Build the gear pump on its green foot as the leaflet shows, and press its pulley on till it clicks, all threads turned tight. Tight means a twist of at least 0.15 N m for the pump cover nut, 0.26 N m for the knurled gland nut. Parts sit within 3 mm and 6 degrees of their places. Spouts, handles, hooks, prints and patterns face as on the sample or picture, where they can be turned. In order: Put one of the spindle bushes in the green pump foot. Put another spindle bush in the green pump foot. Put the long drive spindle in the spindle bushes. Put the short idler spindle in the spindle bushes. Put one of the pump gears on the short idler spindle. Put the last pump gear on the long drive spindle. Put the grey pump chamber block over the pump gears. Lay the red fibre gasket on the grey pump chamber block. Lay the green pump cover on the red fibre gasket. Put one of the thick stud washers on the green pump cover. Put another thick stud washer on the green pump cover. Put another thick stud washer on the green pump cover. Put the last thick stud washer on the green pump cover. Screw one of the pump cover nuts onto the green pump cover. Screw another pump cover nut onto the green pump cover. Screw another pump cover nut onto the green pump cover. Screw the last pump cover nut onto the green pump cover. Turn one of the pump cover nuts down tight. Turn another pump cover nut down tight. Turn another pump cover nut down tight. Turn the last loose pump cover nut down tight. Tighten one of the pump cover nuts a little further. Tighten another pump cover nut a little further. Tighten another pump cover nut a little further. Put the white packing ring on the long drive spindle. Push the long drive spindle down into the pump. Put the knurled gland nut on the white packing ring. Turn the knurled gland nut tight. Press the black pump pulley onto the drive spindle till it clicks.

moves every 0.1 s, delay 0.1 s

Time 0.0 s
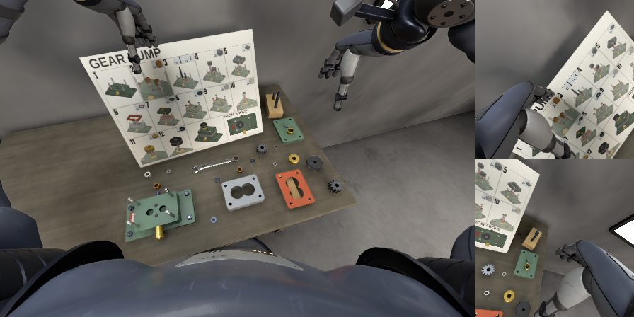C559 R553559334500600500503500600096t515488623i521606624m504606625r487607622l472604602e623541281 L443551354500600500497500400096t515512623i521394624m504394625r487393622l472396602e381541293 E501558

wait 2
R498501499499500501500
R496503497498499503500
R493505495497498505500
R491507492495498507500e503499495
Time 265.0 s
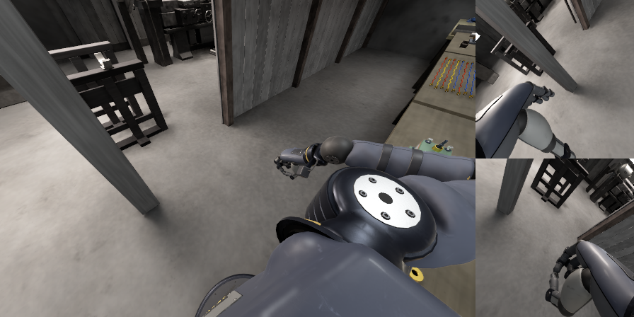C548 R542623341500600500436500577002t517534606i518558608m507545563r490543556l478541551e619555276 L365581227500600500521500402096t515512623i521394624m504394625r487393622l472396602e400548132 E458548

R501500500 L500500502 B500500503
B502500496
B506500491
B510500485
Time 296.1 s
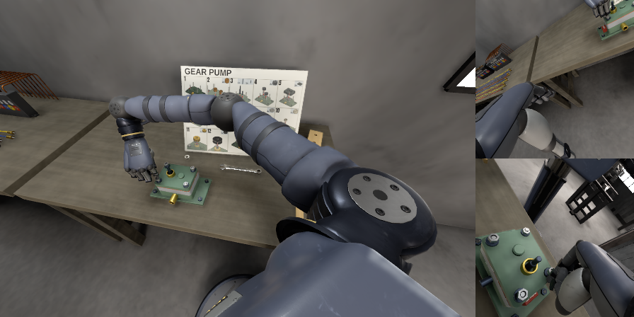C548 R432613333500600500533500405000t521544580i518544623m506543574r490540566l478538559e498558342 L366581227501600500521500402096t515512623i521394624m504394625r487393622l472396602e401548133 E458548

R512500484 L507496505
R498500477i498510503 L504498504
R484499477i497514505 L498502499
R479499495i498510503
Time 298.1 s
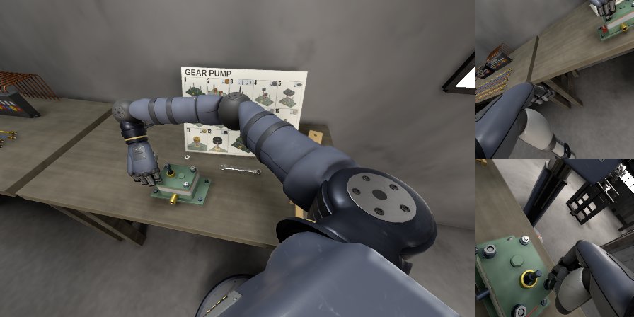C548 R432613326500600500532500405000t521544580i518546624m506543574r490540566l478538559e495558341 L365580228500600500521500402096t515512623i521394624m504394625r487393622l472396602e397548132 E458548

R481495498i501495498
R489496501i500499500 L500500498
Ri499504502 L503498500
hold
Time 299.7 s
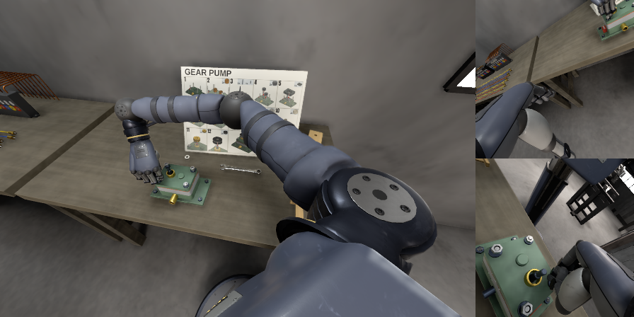C548 R432613328500600500533500405000t521544580i518547624m506543574r490540566l478538559e495558341 L365580227500600500521500402096t515512623i521394624m504394625r487393622l472396602e398548132 E458548

R485500507i499500500e486499491
R503501520i500501500e500499500 Le499503501
R518500520e515498509
R525500511
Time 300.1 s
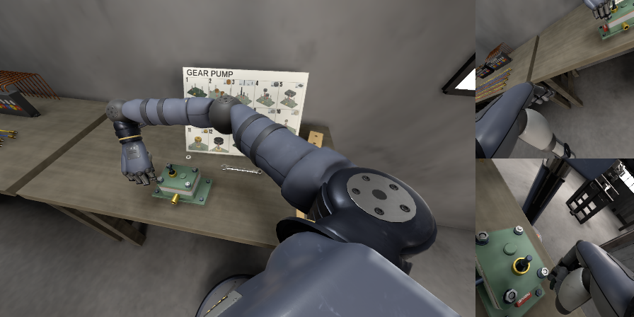C548 R429614331499600500532500405000t521544580i517547624m506543574r490540566l478538559e495558340 L366581228500600500520500402096t515512623i521394624m504394625r487393622l472396602e400549132 E458548

R521500496
R504498482i499504502 L505497501
R483499483i499504502
R471500490i499505502 L497502498
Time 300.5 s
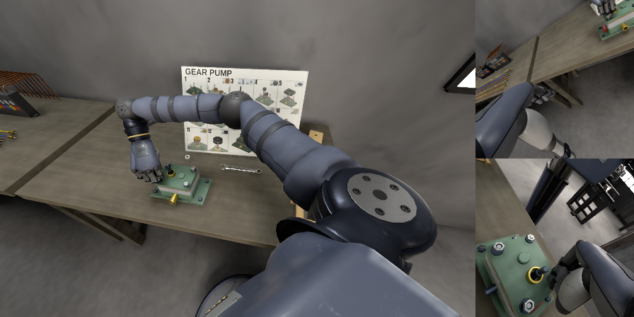C548 R433613329500600500532500405000t521544580i518545623m506543574r490540566l478538559e495559341 L365580228500600500521500402096t515512623i521394624m504394625r487393622l472396602e397548132 E458548

R481500503 L495503498
R504501515i500498499
R523500515i500499500e520496513
R529499506
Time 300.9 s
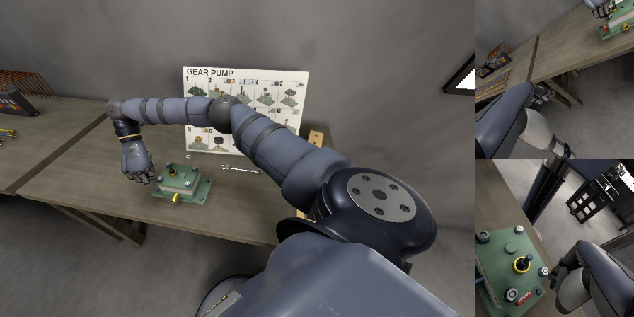C548 R430613331498600499532500405000t521544580i518545623m506543574r490540566l478538559e496558340 L366581228500600500521500402096t515512623i521394624m504394625r487393622l472396602e400548132 E458548

R521500494
R500498482 L505497500
R482499482
R474500490i500502501 L496503498
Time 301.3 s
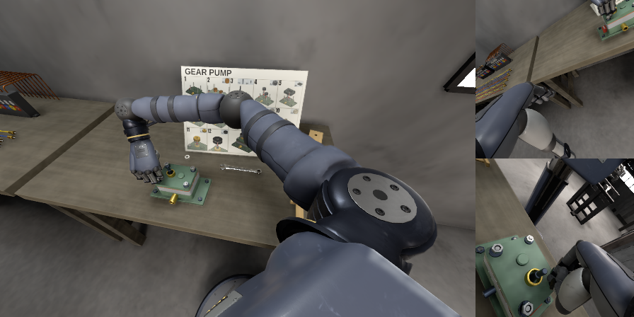C548 R431613327500600500532500405000t521544580i517549625m506543574r490540566l478538559e495558341 L365580228500600500521500402096t515512623i521394624m504394625r487393622l472396602e397549133 E458548

R484501506
R502500519
R518499520
R525500511
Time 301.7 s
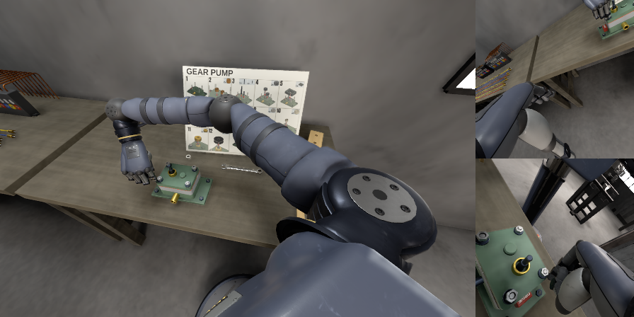C548 R429613331499600500532500405000t521544580i517548625m506543574r490540566l478538559e495558340 L366581228500600500521500402096t515512623i521394624m504394625r487393622l472396602e400548132 E458548

R522501497e518497511 L502498500
R509499483i499503501 L505497501
R487497482 L504497501
R472499489i499504502
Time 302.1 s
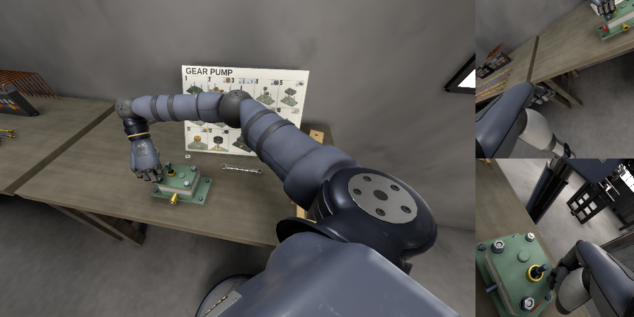C548 R432613329501600500532500405000t521544580i518545624m506543574r490540566l478538559e495558341 L365579228499600500521500402096t515512623i521394624m504394625r487393622l472396602e397548132 E458548

R477499501i499504501 L494503497
R493501513i500498499 L493504497
R517501514i500497499
R529499506i500498500
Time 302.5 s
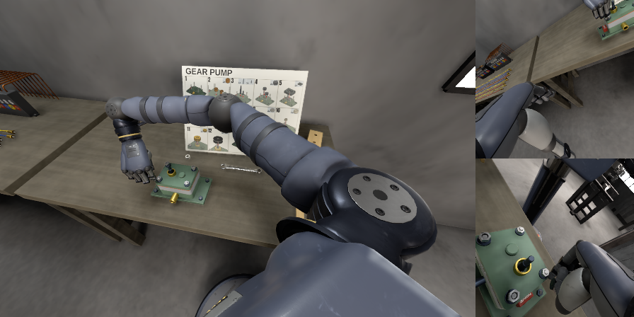C548 R431613331499600500532500405000t521544580i517549625m506543574r490540566l478538559e497558341 L366581227501600500521500402096t515512623i521394624m504394625r487393622l472396602e401548133 E458548

R523500495i500499500 L507496502
R513500487i500501500e503497501 L507496502
R503498487 L509495503
R496498492i499507503 L508496502500501501500
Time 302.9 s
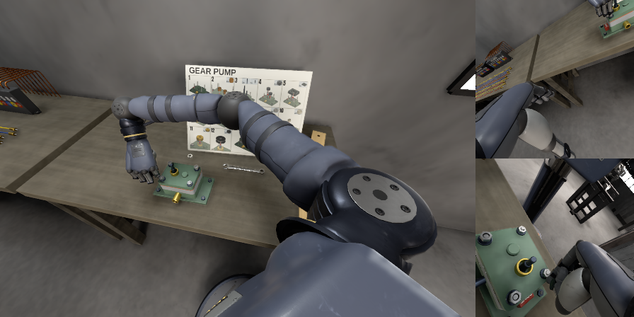C548 R431613328499600500532500405000t521543581i518541622m506543574r490540566l478538559e497557340 L366581228501600500520500402096t515512623i521394624m504394625r487393622l472396602e400548133 E458548

R497500505i499505502
R502501517i499505502 L499501498
R513501518i499504501 L498501497500499500500
R522502513i500499500
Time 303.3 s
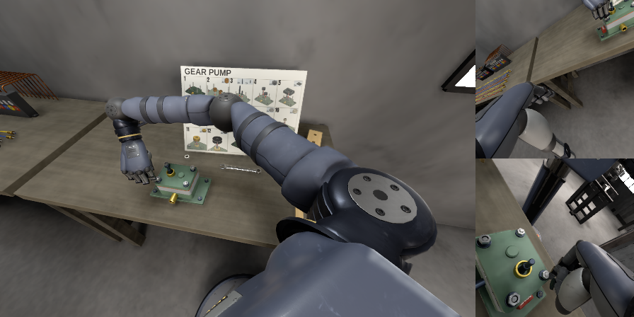C548 R430612331499600499533500405000t521544580i516555627m506543574r490540566l478538559e495558341 L366580228500600500520500402096t515512623i521394624m504394625r487393622l472396602e400548133 E458548

R520502500i500498500 L504497501
R508501490i501491498
R486501488i501492498 L502499503
R473501493i501494498
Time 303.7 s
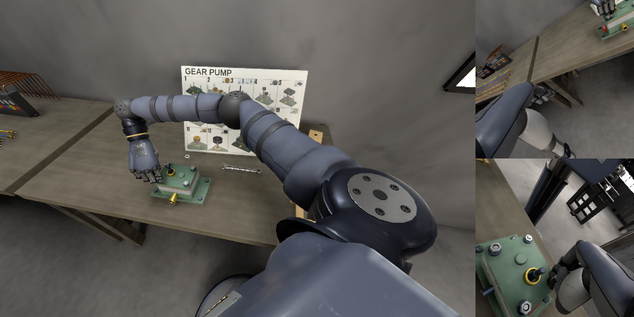C548 R432613328500600500532500405000t521544580i516552626m506543574r490540566l478538559e495558340 L365579227499600500521500402096t515512623i521394624m504394625r487393622l472396602e397548132 E458548

R483500504i501495499e485496491
R505500515i500497499 L499501499
R524499515i500501500
R528500506
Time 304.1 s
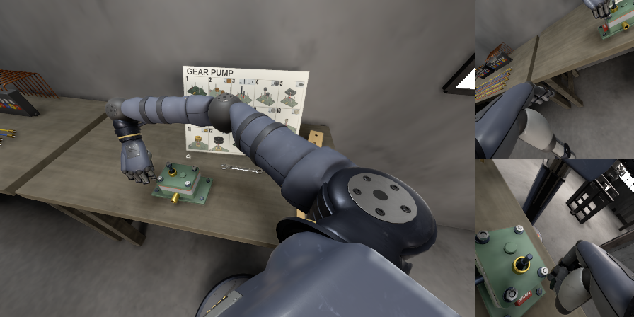C548 R430613332500600500532500405000t521544580i518545623m506543574r490540566l478538559e496558341 L366581228500600500520500402096t515512623i521394624m504394625r487393622l472396602e400548133 E458548

R516500492i499507503 L503498501500500500500
R493499481
R479500482i499500500
R476500491i500499500
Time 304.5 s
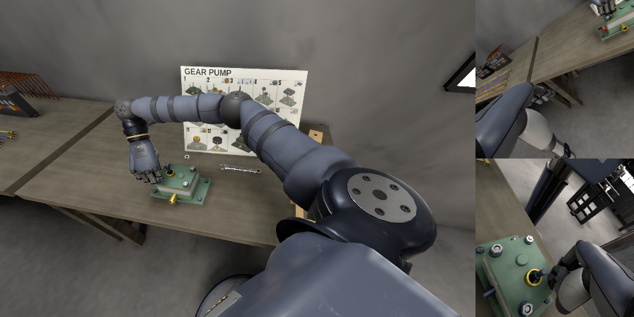C548 R431613327500600500532500405000t521544580i517550625m506543574r490540566l478538559e496559341 L365580228500600500521500402096t515512623i521394624m504394625r487393622l472396602e399548133 E458548

R489500508i500498499
R505500520i500499500e500497500
R518500520e515496509
R524501510e523499513
